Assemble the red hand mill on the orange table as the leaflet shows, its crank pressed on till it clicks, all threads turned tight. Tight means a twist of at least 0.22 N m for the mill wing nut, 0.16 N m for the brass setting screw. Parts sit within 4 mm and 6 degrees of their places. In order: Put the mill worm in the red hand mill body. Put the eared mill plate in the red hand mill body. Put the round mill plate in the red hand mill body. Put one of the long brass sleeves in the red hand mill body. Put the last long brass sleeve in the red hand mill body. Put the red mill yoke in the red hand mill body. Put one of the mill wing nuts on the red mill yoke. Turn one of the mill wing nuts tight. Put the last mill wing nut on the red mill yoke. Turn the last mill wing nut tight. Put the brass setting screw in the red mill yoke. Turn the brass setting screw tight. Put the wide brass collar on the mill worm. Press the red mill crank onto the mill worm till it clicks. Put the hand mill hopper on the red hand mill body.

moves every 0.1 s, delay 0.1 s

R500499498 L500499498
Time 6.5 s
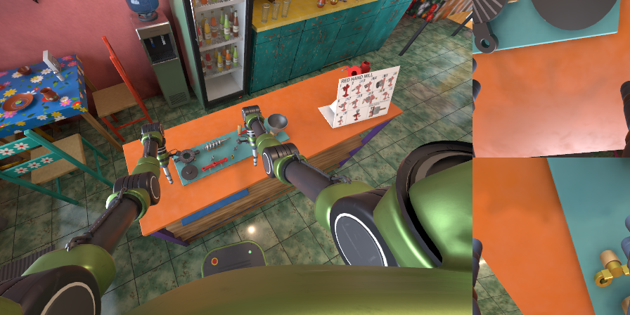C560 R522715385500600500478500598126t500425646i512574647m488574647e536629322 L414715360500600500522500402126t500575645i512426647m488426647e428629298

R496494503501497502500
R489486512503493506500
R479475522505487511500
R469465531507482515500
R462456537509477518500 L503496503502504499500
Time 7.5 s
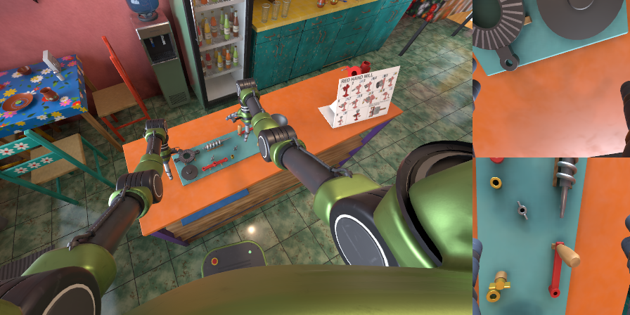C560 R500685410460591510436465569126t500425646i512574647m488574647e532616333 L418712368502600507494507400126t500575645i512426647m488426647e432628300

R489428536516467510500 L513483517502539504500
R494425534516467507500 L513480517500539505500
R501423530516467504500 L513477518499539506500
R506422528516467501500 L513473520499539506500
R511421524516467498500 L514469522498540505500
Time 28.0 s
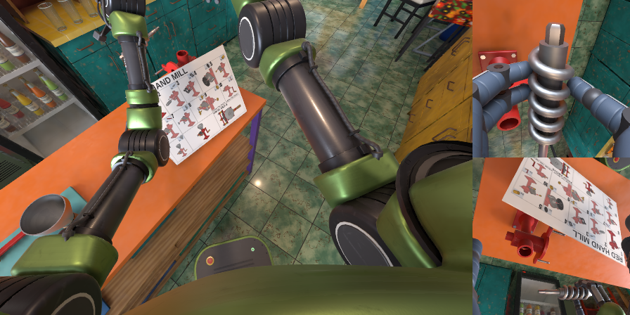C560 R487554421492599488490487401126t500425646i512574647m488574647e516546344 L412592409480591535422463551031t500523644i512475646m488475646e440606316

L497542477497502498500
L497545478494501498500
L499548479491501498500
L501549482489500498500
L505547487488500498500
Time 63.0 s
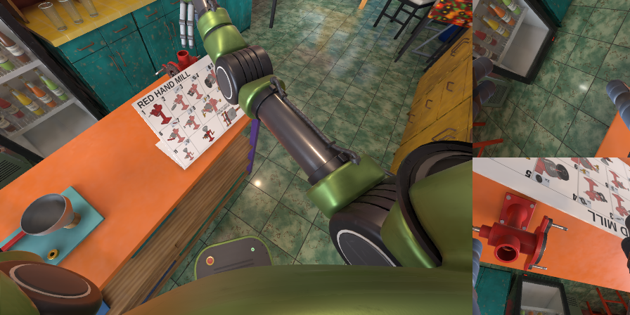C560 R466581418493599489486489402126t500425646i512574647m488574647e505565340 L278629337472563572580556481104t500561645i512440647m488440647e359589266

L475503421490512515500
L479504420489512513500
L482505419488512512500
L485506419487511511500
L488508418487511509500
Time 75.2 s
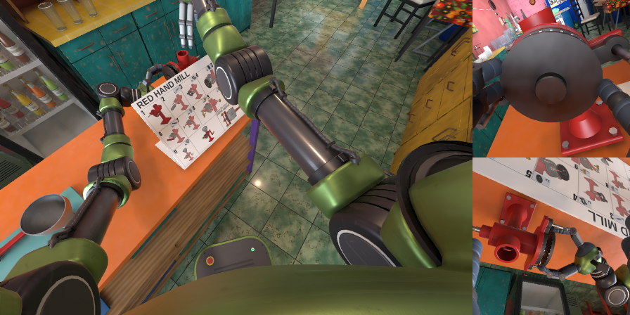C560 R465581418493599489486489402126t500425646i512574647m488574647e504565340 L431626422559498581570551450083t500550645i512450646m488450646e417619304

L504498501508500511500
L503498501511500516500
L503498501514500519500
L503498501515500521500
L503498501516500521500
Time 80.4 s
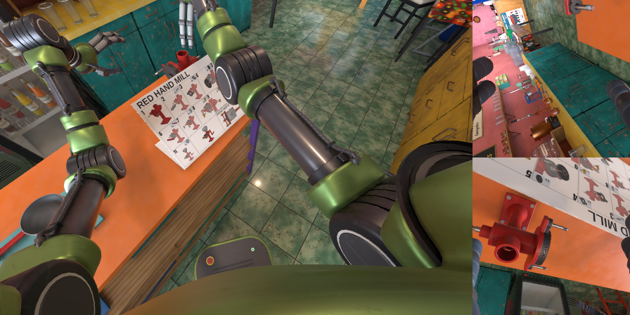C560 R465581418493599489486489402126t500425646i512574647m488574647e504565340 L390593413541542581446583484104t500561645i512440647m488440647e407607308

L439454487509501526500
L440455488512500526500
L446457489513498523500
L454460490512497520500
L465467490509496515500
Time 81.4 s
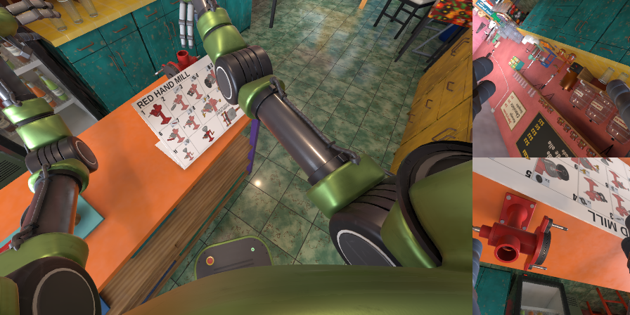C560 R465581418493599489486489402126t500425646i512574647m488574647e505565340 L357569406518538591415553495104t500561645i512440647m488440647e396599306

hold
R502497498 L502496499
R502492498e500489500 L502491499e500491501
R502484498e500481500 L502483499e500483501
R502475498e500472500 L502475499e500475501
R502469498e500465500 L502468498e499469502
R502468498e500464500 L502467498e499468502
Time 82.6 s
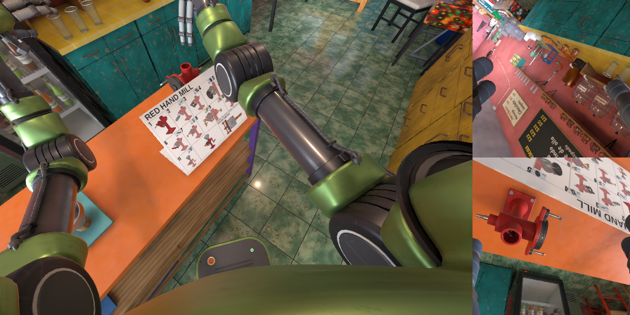C560 R465579418493599489486489402126t500425646i512574647m488574647e505562340 L357567406518538591415553495104t500561645i512440647m488440647e395597306

R502473498e500470500 L502472499e500472501
R502477498e500474500 L502477499e501476500
R502486498e500482500 L502485499e501483499
hold
hold
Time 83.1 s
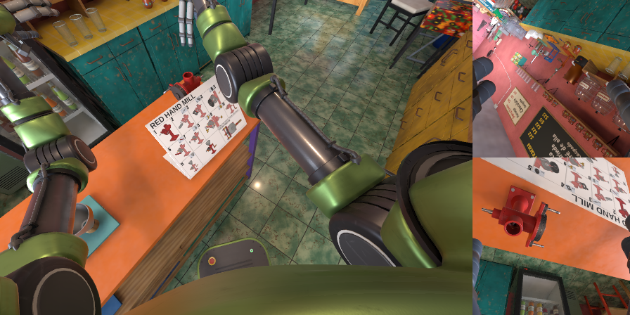C560 R465581418493599490486489402126t500425646i512574647m488574647e505565340 L357568407518538591415553495104t500561645i512440647m488440647e396599306

hold
hold
hold
R501509499 L497508492497499501500t500498500i500502500m500502500
R499522500 L493520485494498502500t500490500i500510500m500510500
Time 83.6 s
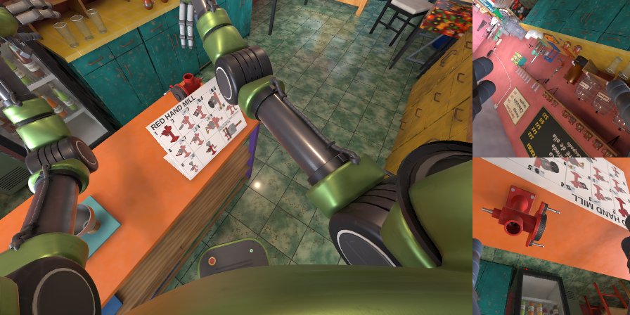C560 R465581418493599489486489402126t500425646i512574647m488574647e505566340 L358569406518538591415553495104t500561645i512440647m488440647e396600306

R496538500 L489533473489496505500t500488500i500512500m500512500
R494548501500499499500 L489542463485495507500t500488500i500512500m500512500
R494551500 L493548454482494508500t500488500i500512500m500512500
R495549499 L498552449480494508500t500488500i500512500m500512500
R497540497 L502554447480494508500t500488500i500512500m500512500
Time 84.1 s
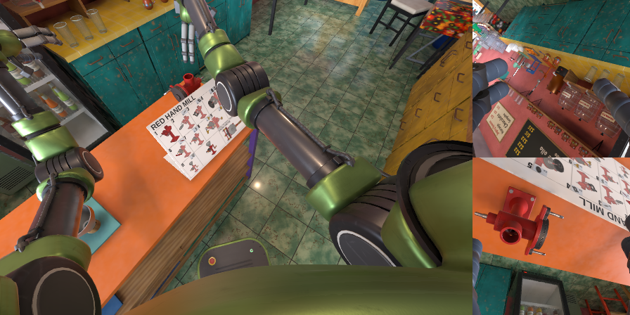C560 R463599419494599489487488402126t500425646i512574647m488574647e504577338 L353585393509556583412543480071t500544646i512457647m488456647e398611300

R499530497 L503556448481494508500t500488500i500512500m500512500
R500518497 L503557449481494507500t500488500i500512500m500512500
L502558449482494506500t500488500i500512500m500512500
L501558449482494504500t500489500i500511500m500512500
L499558448483494504500t500488497i500509498m500509498
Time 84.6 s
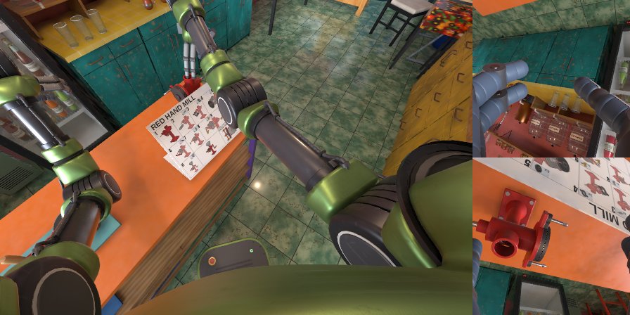C560 R462609419494599489487489401126t500425646i512574647m488574647e504583337 L352610371495576565411526463035t500526646i512474647m488474647e405627290

L498557448483494503500t500497500i500503500m500502500
L497556447483494503500t500491497i500508498m500507498
L496554446482494501500t500479490i500518494m500518494
L494553445482495500500t500496499i500503499m500503499
L493551444482495499500t500509504i500494502m500494502
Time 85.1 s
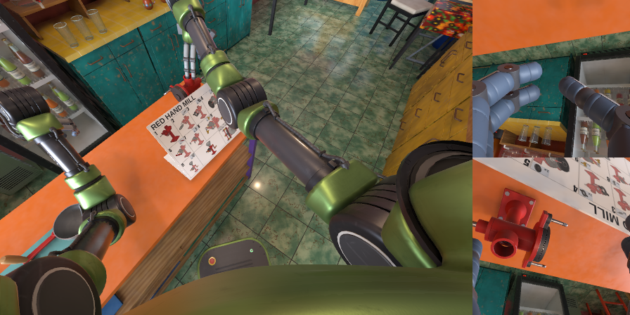C560 R462609419494599489487489401126t500425646i512574647m488574647e504583337 L350635348487589543414512450000t500507639i512490643m488490643e412639277

L492550442483495499500m500490504
L491549441483495497500
L490548441483494496500
L489548441484494494500
R502499499 L489547441485494493500t500501500
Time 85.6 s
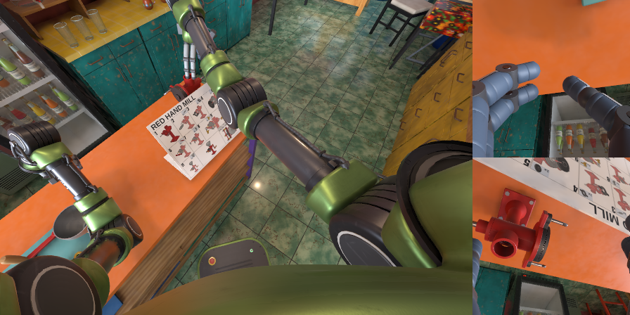C560 R462609419494599489487489401126t500425646i512574647m488574647e504583337 L346657323489598519418501442022t500520645i512481646m488481647e415646265

L489546445487494492500
L490543452489494492500
L493537465492495493500
L496529477
L499518488498498498500
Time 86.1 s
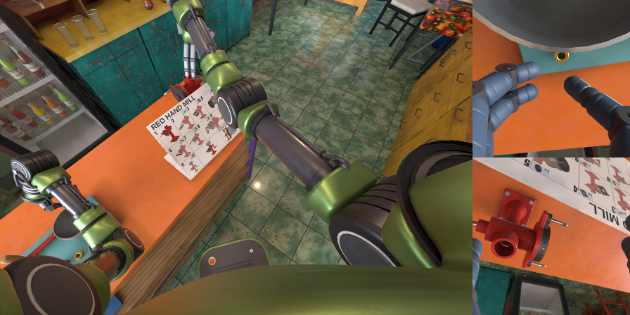C560 R462609419494599489487489401126t500425646i512574647m488574647e504583338 L341676303499600501423500436023t500521645i512481646m488481647e416649258

hold
hold
L501499499
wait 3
L501499500498505499500t500504500i500495500m500495500
L501499500495510497500t500507500i500493500m500493500
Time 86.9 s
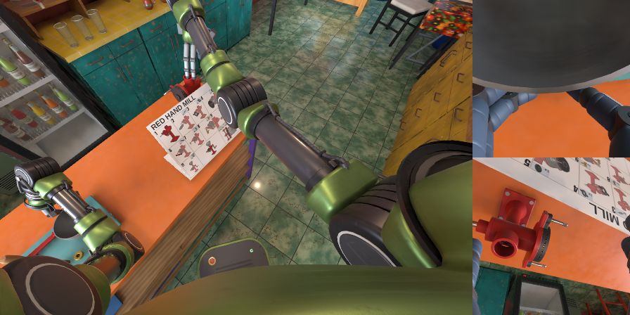C560 R462609419494599489487489401126t500425646i512574647m488574647e504583337 L341680301500600500424500435023t500521645i512481646m488481647e416649258

L500499501493515496500t500506500
L500499501492517495500
L500500501493516495500
L500500500495513496500
L501500499497508498500
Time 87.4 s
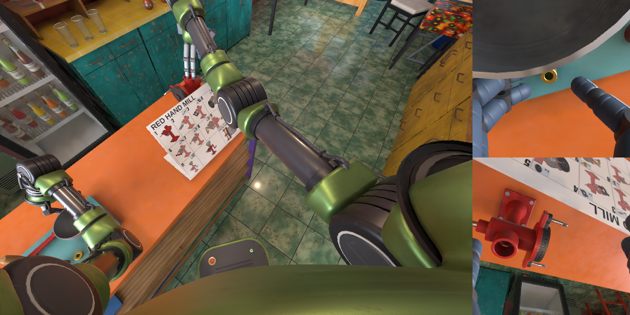C560 R462609419494599489487489401126t500425646i512574647m488574647e504583337 L340680301506599490412500452036t500527646i512474646m488474647e415648260

hold
hold
hold
L501503501t500496500i500503500m500504500
L501508502t500495500i500504500m500505500
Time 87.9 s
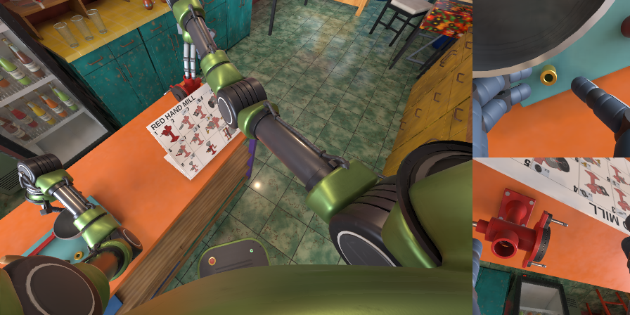C560 R462609419494599489487489401126t500425646i512574647m488574647e504583337 L340680301506599488410500457035t500527645i512475646m488475647e415648260

L501512501t500495500m500505500
L501514500t500495500i500504500m500505500
L501513499t500495500i500504500m500505500
L501510500t500495500i500504500m500505500
Lt500495500i500504500m500505500
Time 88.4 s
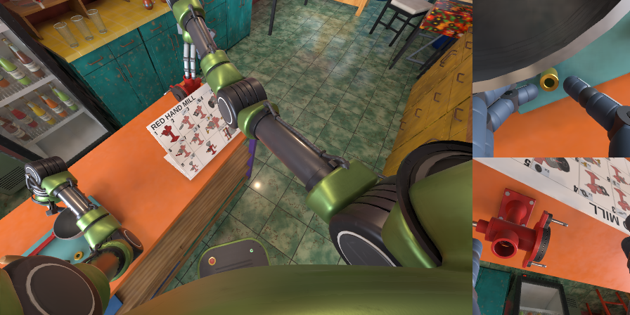C560 R462609419494599489487489401126t500425646i512574647m488574647e504583337 L340686302506599488410500457020t500518645i512481646m488482647e416648259

Lt500495500i500504500m500505500
Lt500495500i500504500m500505500
Lt500495500i500504500m500505500
Lt500495500i500504501m500505500
Lt500501500i500504501m500500499
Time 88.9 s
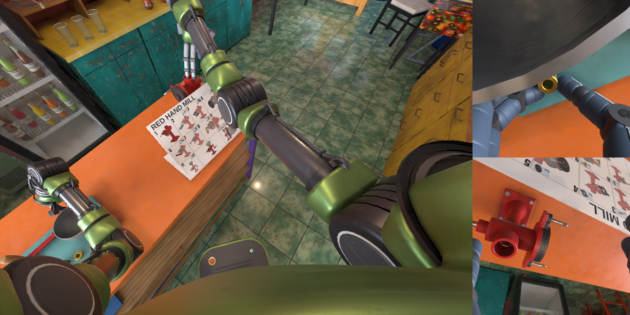C560 R462609419494599489487489401126t500425646i512574647m488574647e504583337 L340686302506599488410500457009t500513646i512486647m488488647e416649259

Lt500496498i500502499m500504498
Lt500490496i500506497m500508497
L502493500t500487494i500507496m500510496
L503482502501500500500m500509497
L508474512505501500500i500508497m500510497
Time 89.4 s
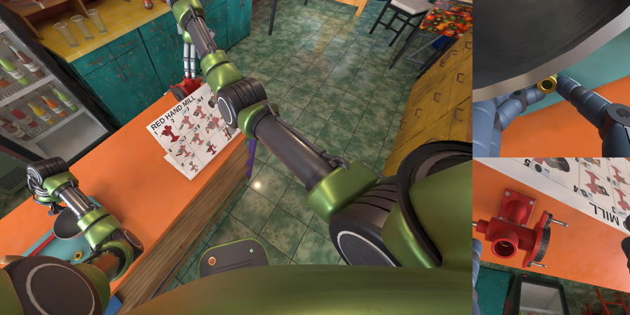C560 R462609419494599489487489401126t500425646i512574647m488574647e504583337 L341685302506599488410500457006t500511645i512486646m488488647e416648259

L516473529511502499500t500490496
L525476545516504497500m500511496
L532480558521505495500
L537482564523506493500
L540484566524506491500i500509496
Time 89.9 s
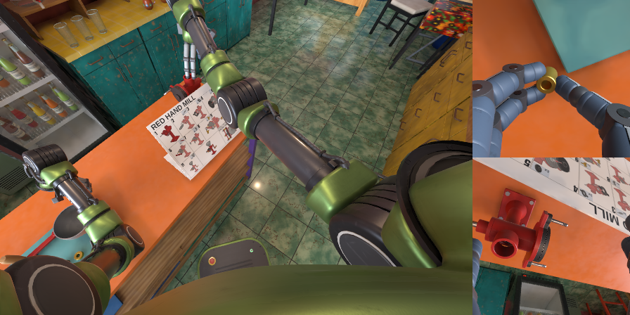C560 R462609419494599489487489401126t500425646i512574647m488574647e504583337 L351675322511599510408514463006t500511645i512486646m488488647e416648263

L542485566524506489500t500488495i500510496m500512495
L542485566524506487500t500486494i500511495m500513494
L542485566524507485500i500512496m500514494
L541486567523508484500i500512495
L540486568523508483500
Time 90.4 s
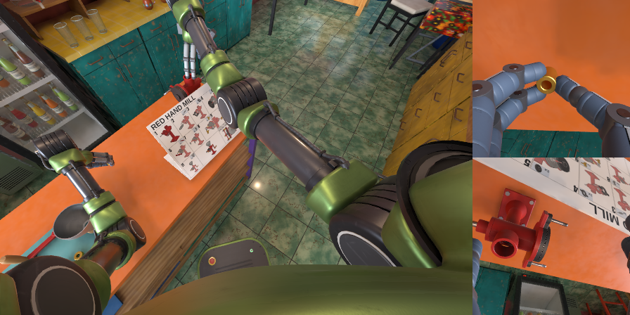C560 R462609419494599489487489401126t500425646i512574647m488574647e504583337 L369669351531586540411541482005t500510645i512487646m488489647e417646268

L538486569523509482500
L536486569524509481500
L535485570525508482500
L535485570526507482500
L536484570526506483500
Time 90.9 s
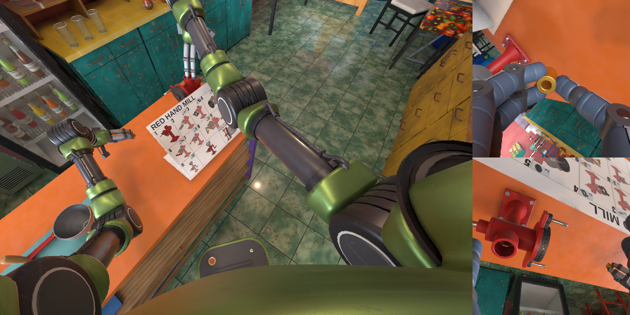C560 R462609419494599489487489401126t500425646i512574647m488574647e504583337 L385663381557557559424564511005t500510645i512487646m488489647e414641276

L537483569526504484500
L538482569525501485500
L540483566523499486500
L540485561521497488500
L537488552516496490500
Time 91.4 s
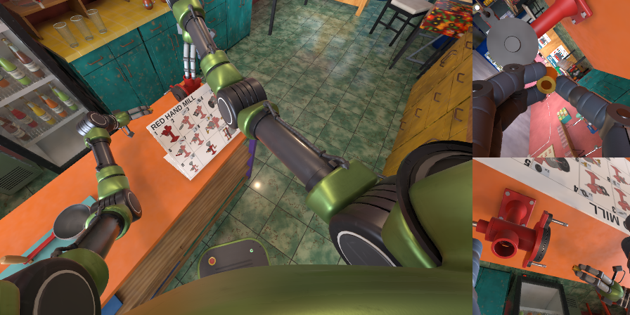C560 R462609419494599489487489401126t500425646i512574647m488574647e504583337 L402656410568521570440571537005t500510645i512487646m488489647e415634287

L530491541511496494500
L521495527
L512498513502499499500
Lt500491497i500508497m500510496
L502499500
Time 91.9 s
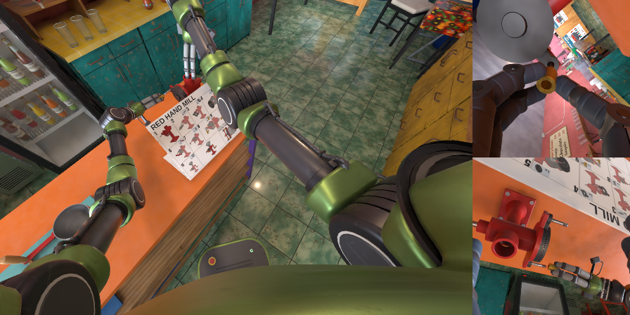C560 R462609418494599489487489401126t500425646i512574647m488574647e504583337 L410653422567510574443571542006t500511645i512487646m488489647e417630293

hold
Lt500490496
L502499499501499500500
L501500500505498497500
L501501501508496495500
L502501503507497495500
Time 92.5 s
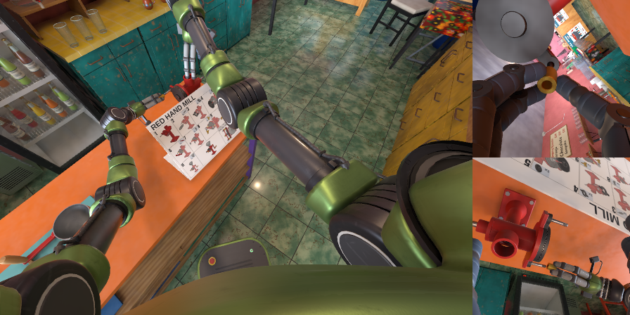C560 R462609419494599489487489401126t500425646i512574647m488574647e504583337 L410654422566507575444571543006t500511645i512487646m488489647e418631293

L503500504
L505498505
L505498504
hold
L503499500
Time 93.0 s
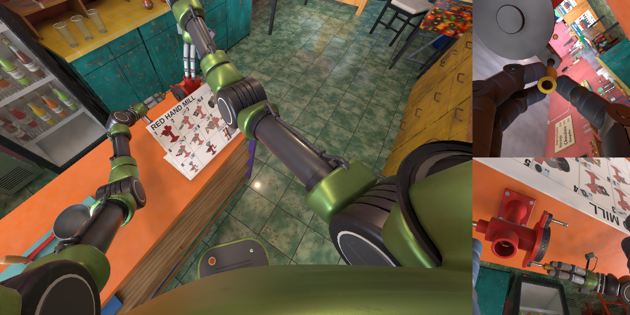C560 R462609419494599489487489401126t500425646i512574647m488574647e504583337 L411654424565501576446570546006t500511645i512487646m488489647e418630294

hold
hold
L506498505
L510498511
L514498516
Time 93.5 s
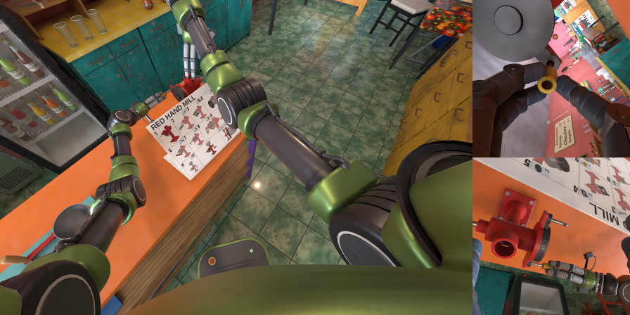C560 R462609419494599489487489401126t500425646i512574647m488574647e504583337 L412654426565501576446571546006t500511645i512487646m488489647e418629296

L514498516
L512499513
L509498509
L506498504
hold
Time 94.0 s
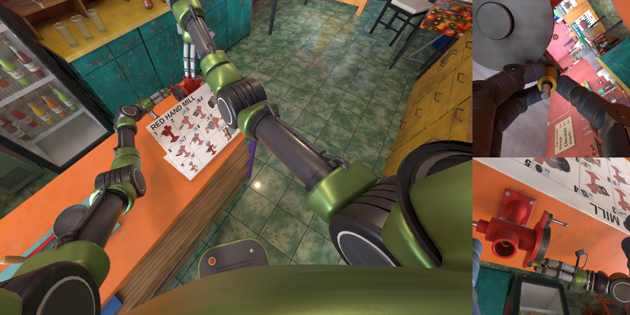C560 R462609418494599489487489401126t500425646i512574647m488574647e504583337 L416654432565501576446571546006t500511645i512487646m488489647e419624301

Lt500489496
Lt500488495i500510496m500512495
Lt500486494i500511496
Lt500486493i500512495m500513494
Lt500493497i500506498m500507497
Lt500501500i500500501m500500501
Lt500502500i500498500m500498500
Lt500503500i500497500m500497500
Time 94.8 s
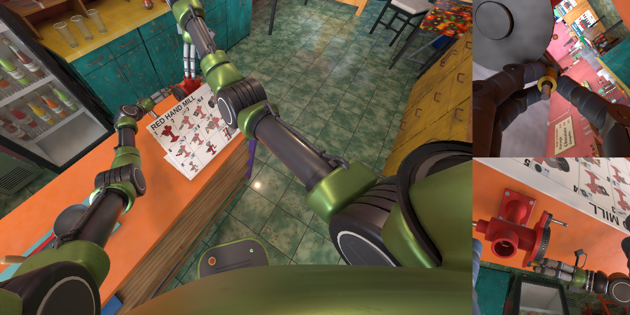C560 R462609419494599489487489401126t500425646i512574647m488574647e504583337 L416654432565501576446570546009t500513645i512486647m488488647e419623301

Lt500503500i500496499m500496499
Lt500508500i500492500m500491500
Lt500510500i500489500m500491500
Li500488501
Lt500504500i500489501
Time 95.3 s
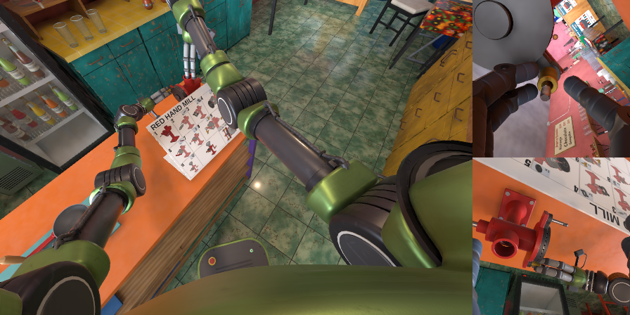C560 R462609418494599489487489401126t500425646i512574647m488574647e504583337 L416654432565501576446571545029t500523645i512476646m488479647e419623301

Li500492501
hold
hold
Li500499500
Li500501500
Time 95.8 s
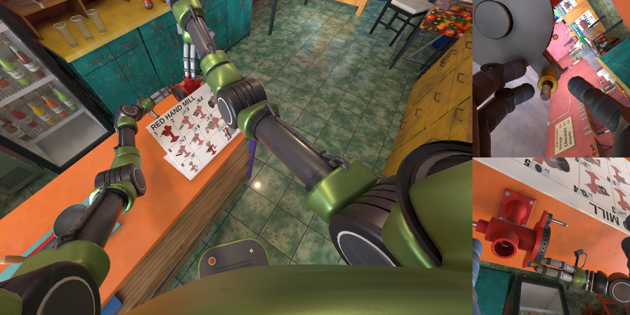C560 R462609419494599489487489401126t500425646i512574647m488574647e504583337 L416654432565501576446571546034t500524645i512469647m488477647e419623301

Li500502500
Li500503500
Li500504500
Li500504500
Li500504500
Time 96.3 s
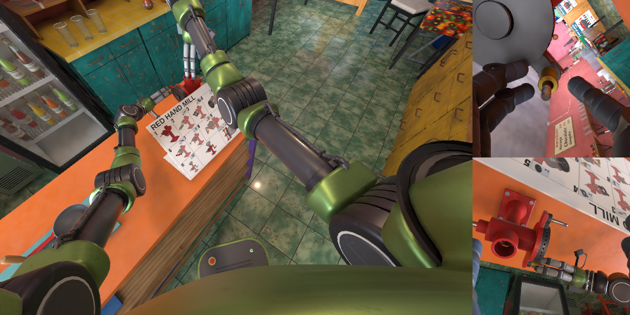C560 R462609419494599489487489401126t500425646i512574647m488574647e504583337 L416654432565501576446571546032t500524645i512472647m488477647e419623301

hold
Li500502500
hold
hold
L495498488500500501500t500499500i500502500m500502500
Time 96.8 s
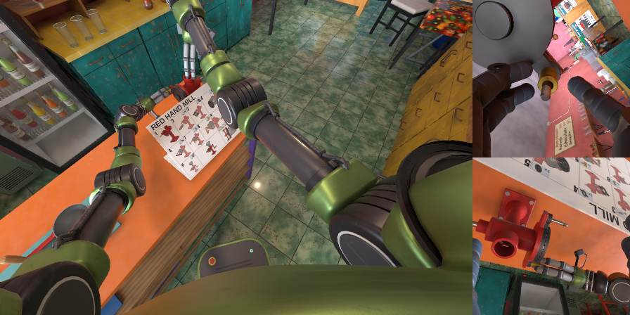C560 R462609419494599489487489401126t500425646i512574647m488574647e504583337 L416654432565501576446570546031t500524645i512475646m488477647e419623301

L486498476499501503500t500497500i500505500m500503500
L475499460498504507500
L468498448496507512500t500496499i500503499m500503499
L462498438494509516500t500486495i500509497m500511496
L459498432492510518500t500496499i500503499m500503499
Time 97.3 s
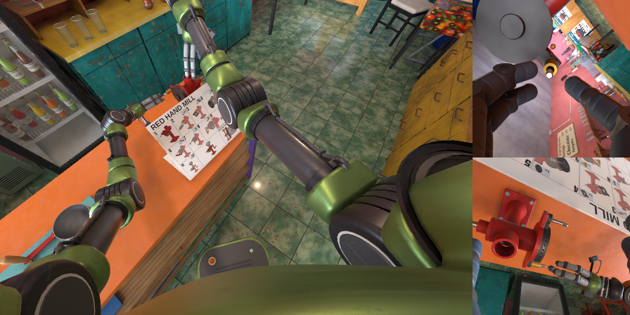C560 R462609418494599489487489401126t500425646i512574647m488574647e504583337 L406654416568512572440565546018t500517644i512481645m488483645e416633289

L458498430491509519500t500492497i500507498m500507498
L458498429490507519500t500507503i500497502m500495502
L458498429489505518500
L458497429488503517500m500494502
L458497429488501516500
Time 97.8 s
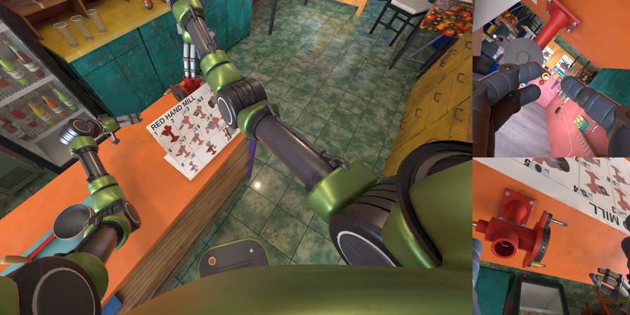C560 R462609419494599489487489401126t500425646i512574647m488574647e504583337 L387654386567540562428554543021t500519645i512482646m488482646e412641276

L458497429487500515500
L459497429487498514500
L459496429486496512500
L461496428486494511500
L461495427485493510500
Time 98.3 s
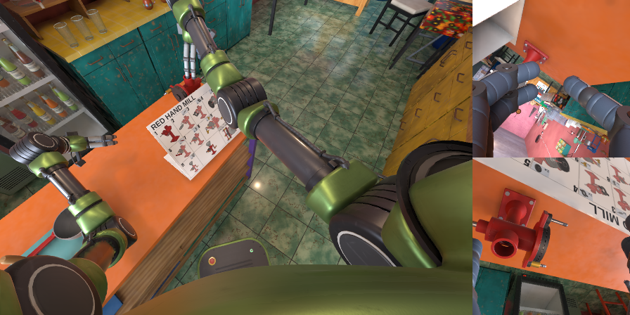C560 R462609419494599489487489401126t500425646i512574647m488574647e504583337 L369654356554564555416546530022t500520646i512481647m488481647e410645265

L463496427485491509500
L463496427485489507500
L465497426485487506500
L466497425485484505500
L467498424486482504500
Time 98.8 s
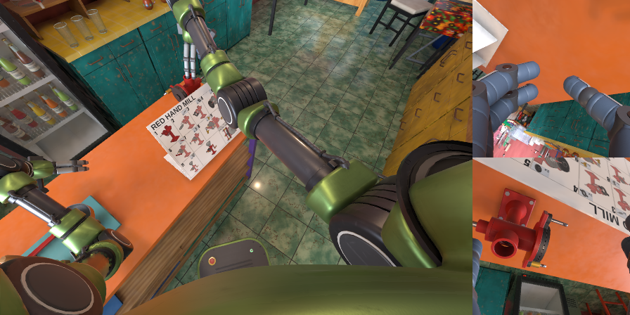C560 R462609419494599489487489401126t500425646i512574647m488574647e504583337 L352653325538579547409540506022t500520646i512481647m488481647e409647257

L467499424486480503500
L468501424486479502500
L469502424486477501500
L471504423486475500500
L472506423486473500500
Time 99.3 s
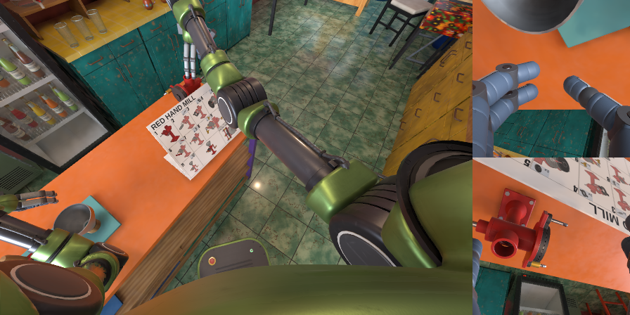C560 R462609419494599489487489401126t500425646i512574647m488574647e504582338 L338654293521589540412535469022t500520646i512481647m488481647e407648249

L474508422487471499500
L475511422487470499500
L477514422487470499500
L480516422486470499500
L483519422486470499500
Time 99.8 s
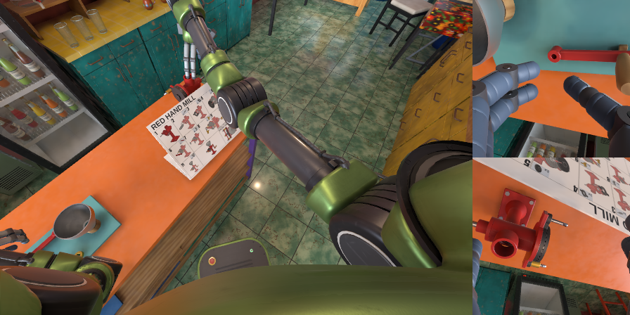C560 R462609419494599489487489401126t500425646i512574647m488574647e504582338 L326659261508595530435527429022t500520646i512481647m488481647e405648242

L485521422486470499500
L489524422485470499500
L492526423485471499500
L496529427485474499500
L499531435486477499500
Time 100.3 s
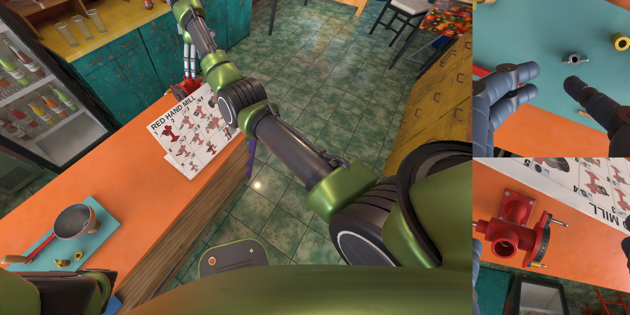C560 R462609419494599489487489401126t500425646i512574647m488574647e504582338 L321670228500599511472511405022t500520646i512481647m488481647e405648235

L502530450489483499500
L502526467492489500500
L502517482
hold
L501502497499499500500
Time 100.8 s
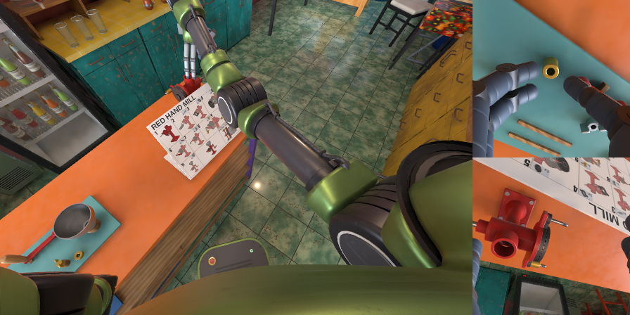C560 R462609419494599489487489401126t500425646i512574647m488574647e504582338 L321679214500600501488501401022t500520646i512481647m488481647e406649233

hold
hold
hold
hold
L501504500
L501509501
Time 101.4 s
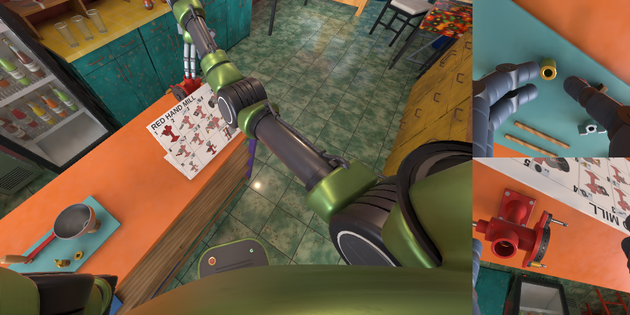C560 R462609419494599489487489401126t500425646i512574647m488574647e504582338 L321680214500600500488500401022t500520646i512481647m488481647e406649233

L502513501500500501500
L502514500
L502512499
L501510499
hold
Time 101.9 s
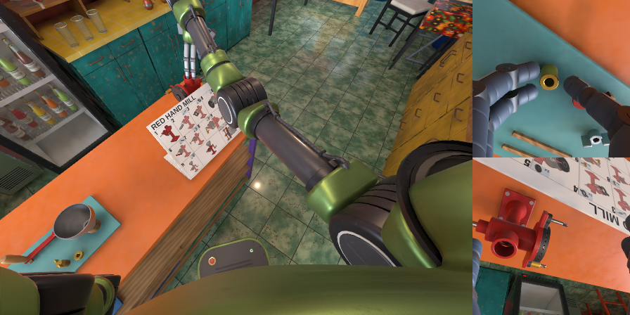C560 R462609419494599489487489401126t500425646i512574647m488574647e504582338 L321685214499600500488500401022t500520646i512481647m488481647e408649233

hold
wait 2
Lt500496500i500504500m500504500
Lt500495500i500505500m500505500
Lt500495500i500505500m500505500
Lt500495500i500505500m500505500
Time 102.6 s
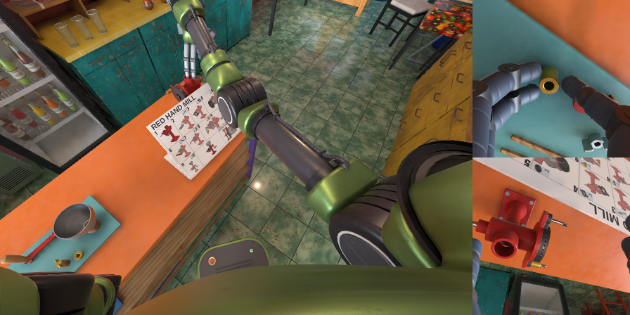C560 R462609419494599489487489401126t500425646i512574647m488574647e504582338 L321686214499600500488500401015t500517646i512485647m488484647e408649233

Lt500495500i500505500m500505500
Lt500495500i500505500m500505500
Lt500498499i500501499m500501499
Lt500493497i500505498m500505498
Lt500487494i500509496m500510496
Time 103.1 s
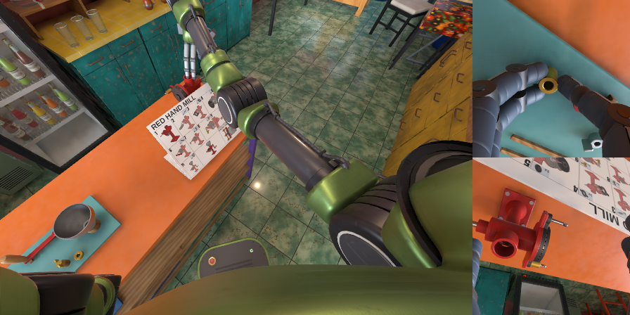C560 R462609419494599489487489401126t500425646i512574647m488574647e504582338 L321686214499600500488500401009t500513646i512488647m488487647e408649233

Lt500484492i500512494m500513494
Li500512495
Li500512495m500514494
Lt500486494
hold
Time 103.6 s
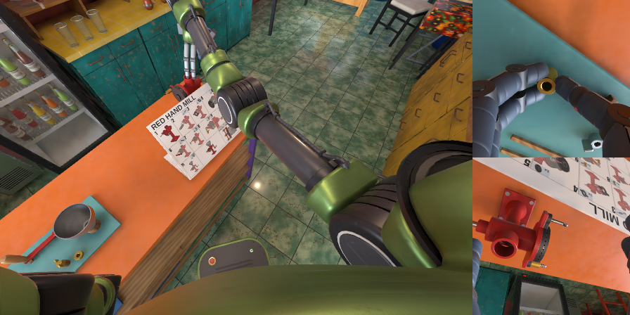C560 R462609419494599489487489401126t500425646i512574647m488574647e504582338 L321686214499600500488500401005t500511644i512489646m488488646e408649233

hold
L500488501
L496477504501500501500
L485467514502499505500
L474465526504499509500
